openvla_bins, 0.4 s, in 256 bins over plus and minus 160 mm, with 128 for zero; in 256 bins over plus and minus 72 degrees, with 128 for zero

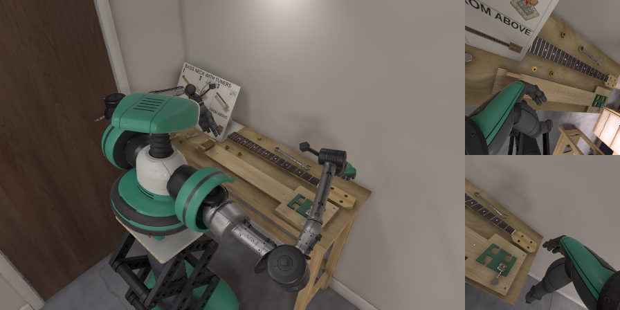R 342 98 1086, 1 76 66, 68 -49 55, 96, tips 15 -12 123, 21 106 124, 4 106 125, -13 107 122, -28 104 102. L -79 -113 1467, 42 76 -49, -23 -44 -87, 39, tips 15 -19 124, 24 -74 125, 6 -74 125, -10 -40 66, -21 -39 60. Base. Camera 1890, 0 -76 -65

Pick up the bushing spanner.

128 128 128 128 128 128 198 128 128 128 123 128 128 129 80 99 129 78 103 133 85 122 128 128 128 128 128 128 105 128 128 128 128 128 128 128 128 128 128 128 128 128 128 128 128 128 128
